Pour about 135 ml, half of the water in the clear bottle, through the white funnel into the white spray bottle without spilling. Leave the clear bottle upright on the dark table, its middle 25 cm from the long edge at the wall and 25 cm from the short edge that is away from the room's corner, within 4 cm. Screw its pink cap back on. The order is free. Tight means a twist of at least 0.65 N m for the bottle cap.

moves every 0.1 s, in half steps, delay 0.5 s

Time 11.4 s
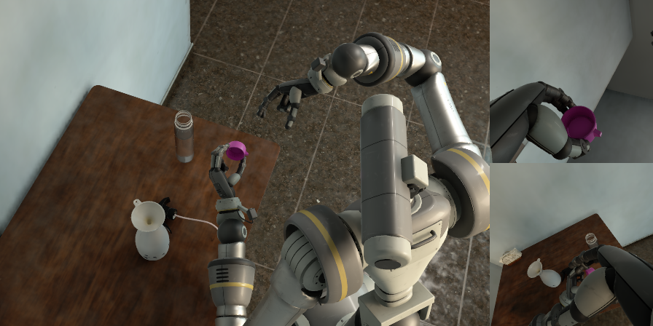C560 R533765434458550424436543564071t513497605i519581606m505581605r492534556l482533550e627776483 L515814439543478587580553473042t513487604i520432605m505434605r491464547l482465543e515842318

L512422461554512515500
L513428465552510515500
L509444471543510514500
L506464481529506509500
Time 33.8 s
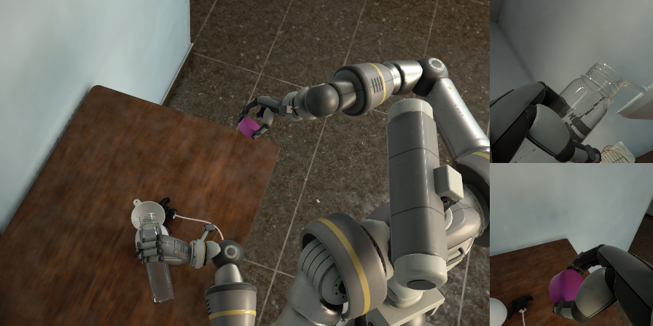C560 R521787442449578464451508587040t513513604i520566605m506567606r491536547l482536543e626768469 L460817375411545497545589499032t519502604i516455604m504459594r491464593l481462589e522820296

L500498500498500498500
hold
hold
L500498500
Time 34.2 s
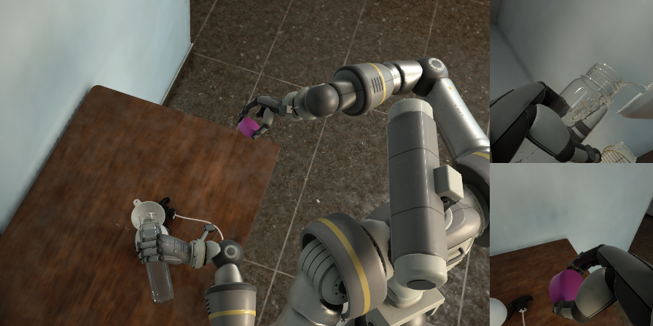C560 R521787442449578464451508587040t513513604i520566605m506567606r491536547l482536543e626768469 L460816375411545496546589497032t519502604i516455604m504459594r491464593l481462589e522819296

Rt506544480m499477492 L500498500498500498500
hold
L502498500498500500500
L502498500498500500500
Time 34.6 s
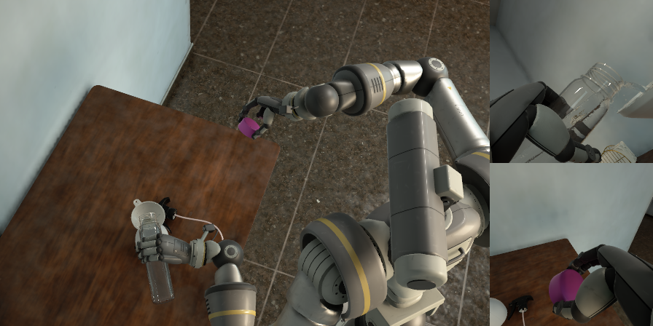C560 R521787442449578464451508587040t513513604i520566605m506567606r491536547l482536543e626768469 L460816375411546496546589497032t519502604i516455604m504459594r491464593l481462589e522819296

L500498500498500498500
L500498500498500498500
hold
L500498502498500500500
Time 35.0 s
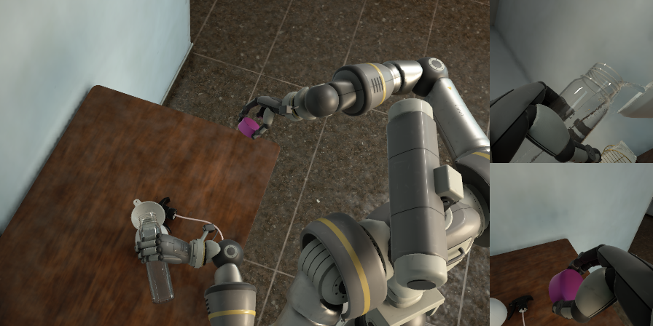C560 R521787442449578464451508587040t514514604i520566605m505567606r491536547l482536543e626768469 L460816375411546495546589496032t519502604i516455604m504459594r491464593l481462589e521819296

hold
L500498500498500498500
hold
L502498500498500500500
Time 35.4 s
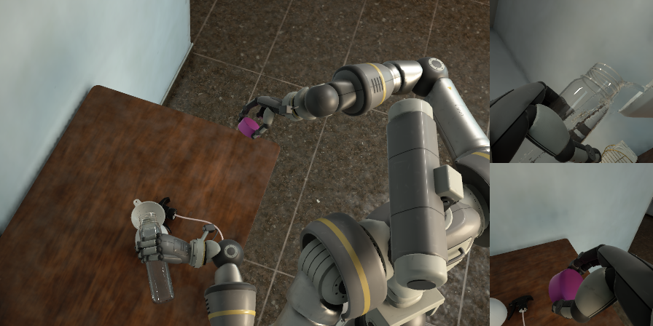C560 R521787442449578464451508587040t514514604i520566605m505567606r491536547l482536543e626768469 L460816375412546495547588495032t519502604i516455604m504459594r491464593l481462589e521819296

hold
L500498500498500498500
hold
L500498500498500498500
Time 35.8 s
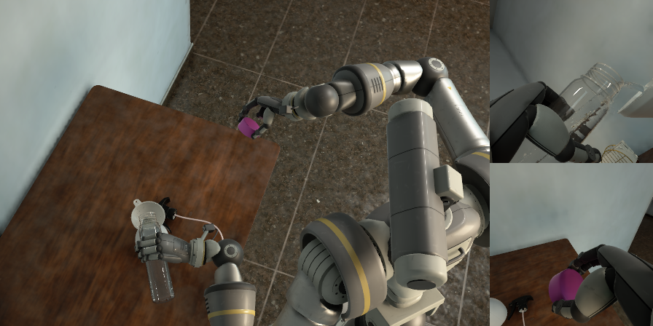C560 R521787442449578464451508587040t514514604i520566605m505567606r491536547l482536543e626768469 L460816375412547494547588494032t519502604i516455604m504459594r491464593l481462589e521819296

Rt503544480
L500498500498500500500
hold
L500498500498500498500
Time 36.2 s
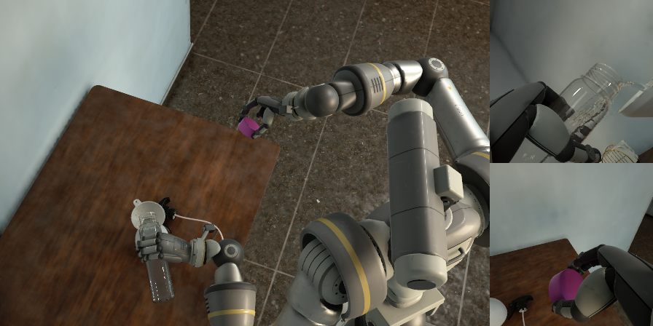C560 R521787442449578464451508587040t514514604i520566605m505567606r491536547l482536543e626768469 L460816375412547494547588493032t519502604i516455604m504459594r491464593l481462589e521819296

Le492494499
L500498500498500500500
hold
L502498500498500498500
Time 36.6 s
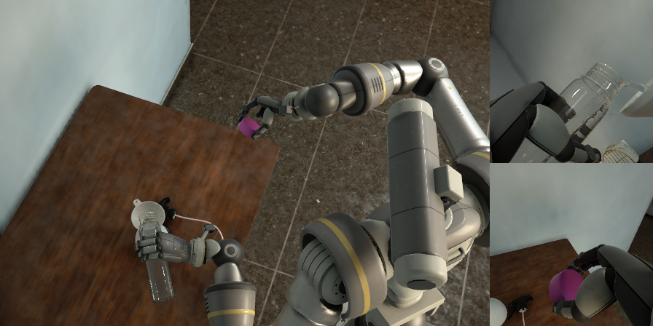C560 R521787442449578464451508587040t513514604i520566605m505567606r491536547l482536543e626768469 L460815375412547493547588492032t519502604i516455604m504459594r491464593l481462589e520818296

hold
L500498500498500500500
hold
L500504500506500501500
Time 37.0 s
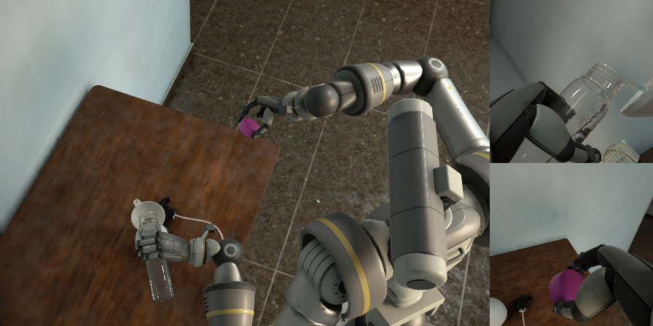C560 R521787442449578464451508587040t513514604i520566605m505567606r491536547l482536543e626768470 L460815375412547493547588491032t519502604i516455604m504459594r491464593l481462589e519818296

L502510498516500503500
L502514498527500506500
L500514500531500507500
L500510498533500509500
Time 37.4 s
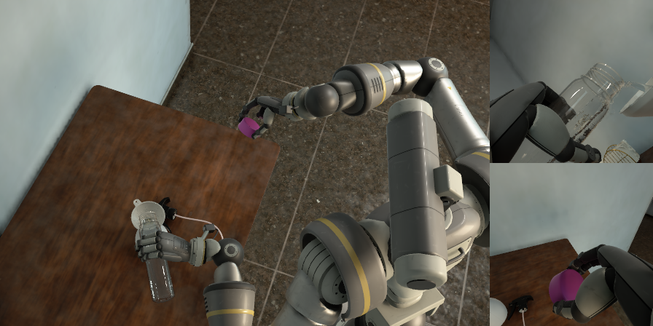C560 R521787442449578464451508587040t513514604i520566605m505567606r491536547l482536543e626768470 L460815375412547492547587490032t519502604i516455604m504459594r491464593l481462589e519817296

L502506496535500509500
L503506494535500509500
L503504494533500509500
L503502492533500507500e516510505
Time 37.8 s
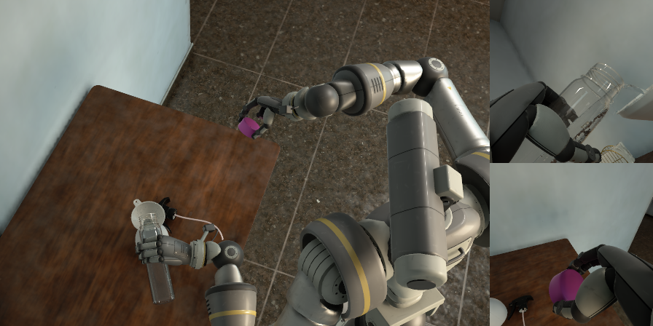C560 R521787442449578464451508587040t513514604i520566605m505567606r491536547l482536543e626768470 L460818375410544501544590506032t519502604i516455604m504459594r491464593l481462589e523821297

L505502491535500507500e516510503
L511504491535502507500e520512504
L517506492533502509500e525514506
L522502494533502509500e524512504
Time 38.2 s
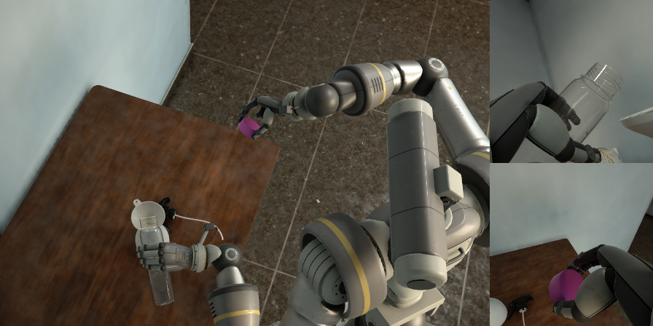C560 R521787442449578464451508587040t513514604i520566605m505567606r491536547l482536543e626768470 L460819374407536511537588530032t519502604i516455604m504459594r491464593l481462589e529825298

L524500496533502507500e523512506
L526500500535504507500
L526502502535504507500
L528502503533504507500
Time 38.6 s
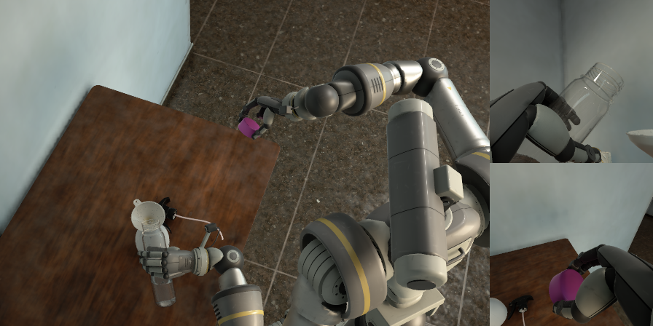C560 R521787442449578464451509587040t513514604i520566605m505567606r491536547l482536543e626768470 L463819372405525521533579552032t519502604i516455604m504459594r491464593l481462589e533828299

L531500505533504507500
L533500507535504507500
L533500509535506505500
L535498509535506505500
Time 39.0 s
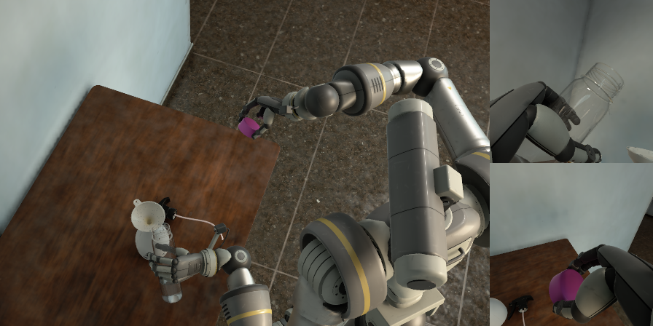C560 R521787442449578464451508587040t513514604i520566605m505567606r491536547l482536543e626768470 L468819372405513528530564571032t519502604i516455604m504459594r491464593l481462589e539831301

L535496511533504505500e517512514
L527496510524504504500
L517498507516502503500
L508498503
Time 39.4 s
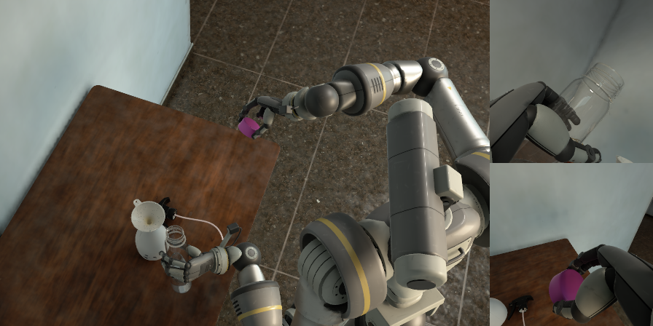C560 R521787442449578464451508587040t513514604i520566605m505567606r491536547l482536543e626768470 L475819374406500534530545584032t519502604i516455604m504459594r491464593l481462589e545834304

L502498500502500500500
hold
hold
hold
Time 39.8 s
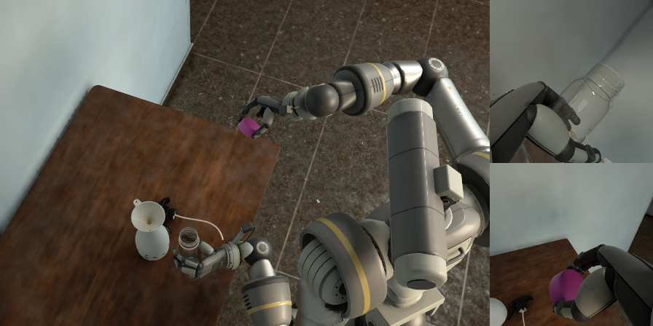C560 R521787442449578464451508587040t513514604i520566605m505567606r491536547l482536543e626768470 L481818376407490535531528591032t519502604i516455604m504459594r491464593l481462589e548836307

hold
L500500500
hold
hold
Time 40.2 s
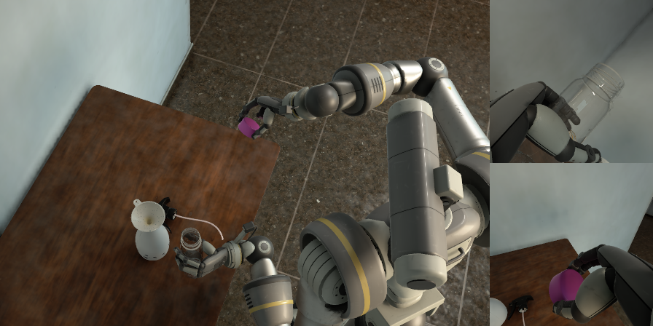C560 R521787442449578464451508587040t513514604i520566605m505567606r491536547l482536543e626768470 L482818376407489535531527591032t519502604i516455604m504459594r491464593l481462589e548836307

hold
hold
R504502500 L509500507498502502500
R506504497 L517498514494504505500
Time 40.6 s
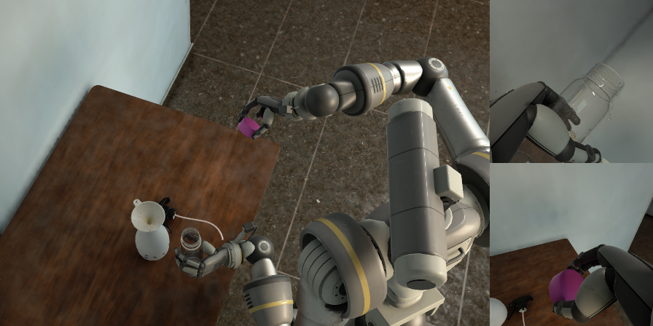C560 R521787442449578464451508587040t513514604i520566605m505567606r491536547l482536543e626768470 L482818376407490535531528591032t519502604i516455604m504459594r491464593l481462589e548836307

R510506497 L532496525491506509500
R516506495 L543496536487508513500
R521510492 L555496547486510517500
R523514492 L559496555482512520500e498510520
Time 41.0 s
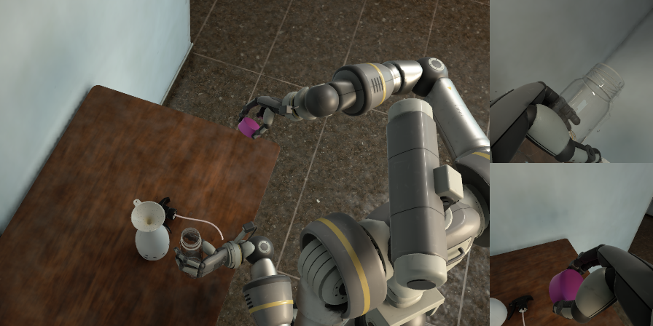C560 R521787442449578464451508587040t513514604i520566605m505567606r491536547l482536543e626768470 L482818376407489536532528591032t519502604i516455604m504459594r491464593l481462589e548836307

R525514492 L554494563480512520500e490512527
R525514492 L540494569480512520500
R525514492 L527492576482512522500
R525514490 L519494581482512522500
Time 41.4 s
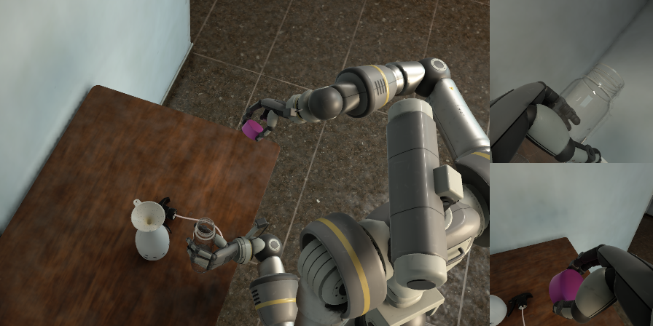C560 R524789440449578464451508587040t513514604i520566605m505567606r491536547l482536543e629769470 L492817384411484542533539586032t519502604i516455604m504459594r491464593l481462589e550837309

R522512494 L512494585480512520500
R516510495 L510494583480512520500
R512506495 L507494574484512518500
R508504497 L506496562485510515500e471502537
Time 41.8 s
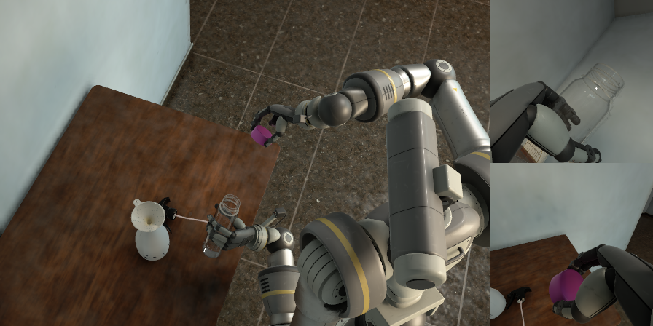C560 R530792439449578464451508587040t513514604i520566605m505567606r491536547l482536543e633772471 L501816400418477553533557576032t519502604i516455604m504459594r491464593l481462588e547841317

L504496546489506511500e476500526
R500502500 L503496528493504507500
L503498512
hold
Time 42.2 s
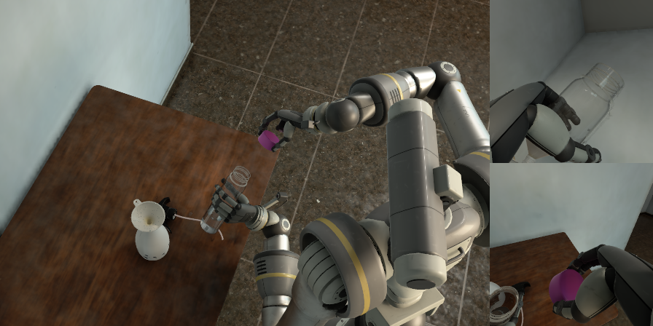C560 R534794437449578464451508587040t513514604i520566605m505567606r491536547l482536543e636773471 L504814418427474563529571564032t519502604i516455604m504459594r491464593l481462588e542843328

L500500500
hold
hold
R492500497498496498500
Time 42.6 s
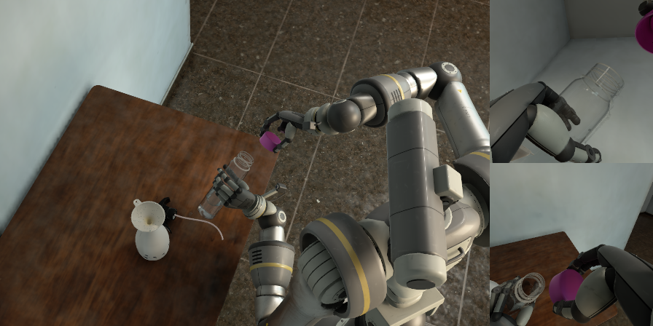C560 R534795437449578464451508587040t513514604i520566605m505567606r491536547l482536543e637773471 L505814426431473567527576559032t519502604i516455604m504459594r491464593l481462588e539843332

R481500494496494496500
R465500489491490491500
R455504486489486487500
R457508486489488489500
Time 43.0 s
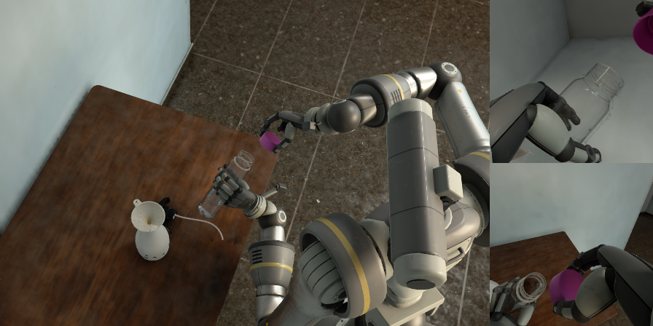C560 R534795437449578464451508587040t513514604i520566605m505567606r491536547l482536543e637773471 L505814426431473567527576559032t519502604i516455604m504459594r491464593l481462588e539843332

R467510487491492493500
R479508490496494496500
R489508495
R496510496
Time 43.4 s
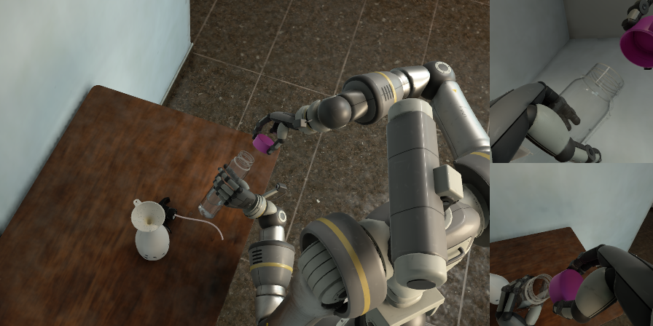C560 R527795435458579455445517582040t513514604i520566605m505567606r491536547l482536543e629772470 L505814426431473567527576559032t519502604i516455604m504459594r491464593l481462588e539843332

R495510494
R497506494
R500502496
R502502496502502502500
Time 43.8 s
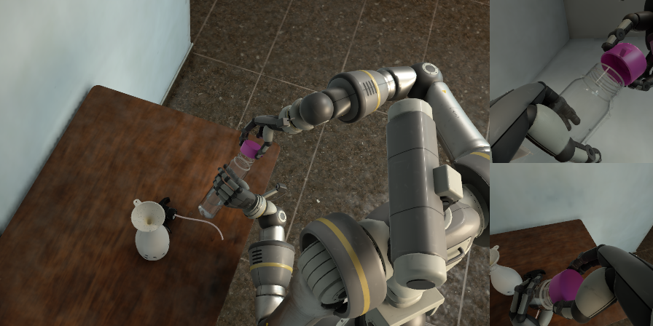C560 R522797432463578450442522578040t513514604i520566605m505567606r491536547l482536543e624772469 L505814426430473567527576559032t519502604i516455604m504459594r491464593l481462588e539843332

R501502494504504502500
R501502494506506503500
R501502494511510505500
R501504494512510505500
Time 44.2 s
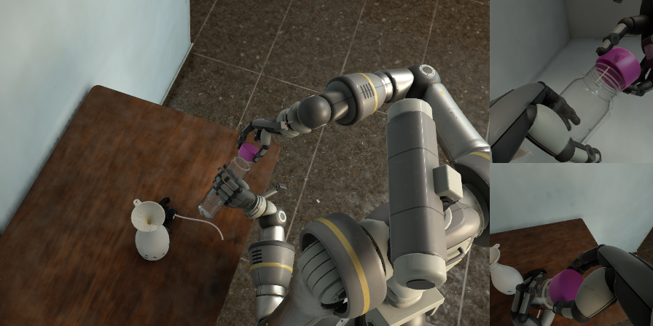C560 R522799431463578450442522579040t513514604i520566605m505567606r491536547l482536543e623773468 L505814426431473567527576559032t519502604i516455604m504459594r491464593l481462588e539843332

R499504494512510505500
R495506494507506505500
R494508497502502502500
hold
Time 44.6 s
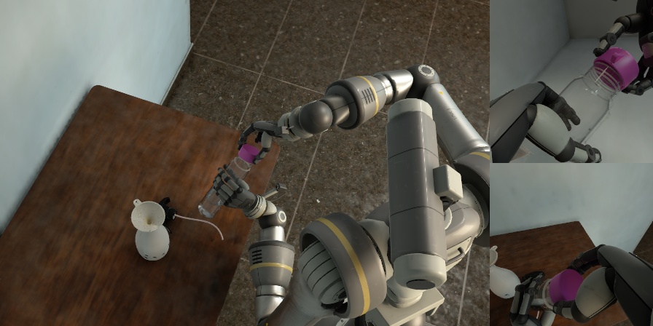C560 R522799430458580457446516582040t513514604i520566605m505568606r491536547l482536543e622774468 L505814426431473567527576559032t519502604i516455604m504459594r491464593l481462588e539843332

hold
hold
R498504498494510497500
R496510496485522489500
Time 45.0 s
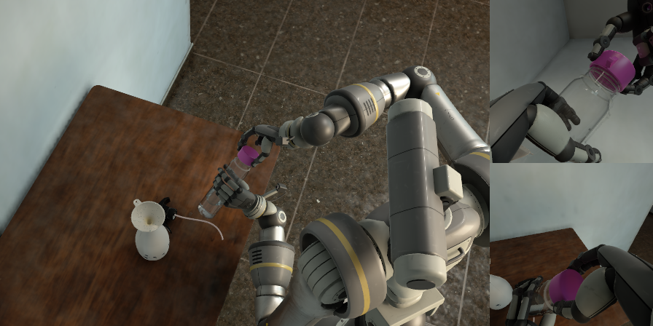C560 R521801430454581463449510586040t513514604i520566605m505567606r491536547l482536543e620774467 L505814426431473567527576559032t519502604i516455604m504459594r491464593l481462588e539843332

R496508496478534484500
R498502498474546478500
R500500500465556473500
R500500500459564470500
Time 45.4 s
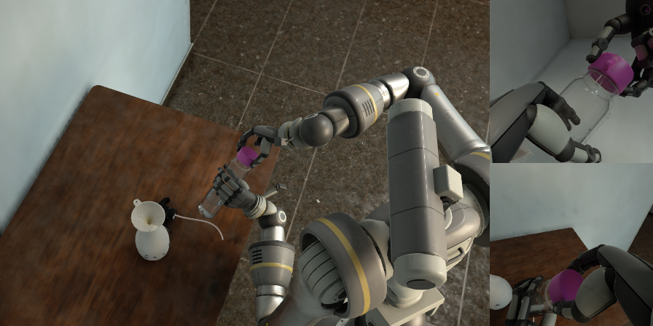C560 R521801430453581463452512587040t513514604i520566605m505567606r491536547l482536543e619774467 L505814426431473567527576559032t519502604i516455604m504459594r491464593l481462588e539843332

R500502500459568468500e454478478
R500502498459568468500e462450483
R502500498457568468500e471442487
R502502500457568468500e477442488
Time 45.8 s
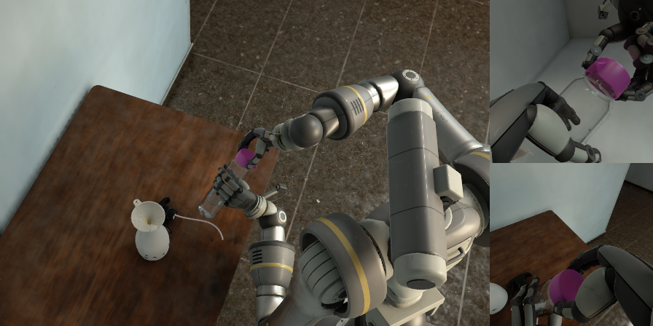C560 R520802429454580462487536592040t512514604i520566605m506568606r491536547l482536543e610774464 L505814426431473567527576559032t519502604i516455604m504459594r491464593l481462588e539843332

R500502500457568468500e479442488
R500500500457568468500e483460488
R502500500457568470500
R502500498457568470500e491500493
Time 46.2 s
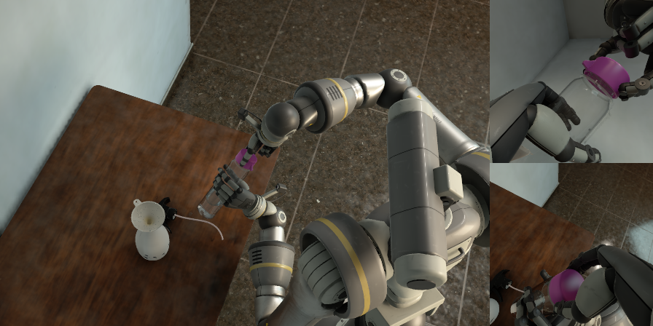C560 R520802429453580462544558568040t512514604i520566605m506568606r491536547l482536543e602766459 L505814425431473567527577558032t519502604i516455604m504459594r491464593l481462589e539843332

R502502498457570468500
R500500498459570468500
R502500500457568470500
R502500500457568470500
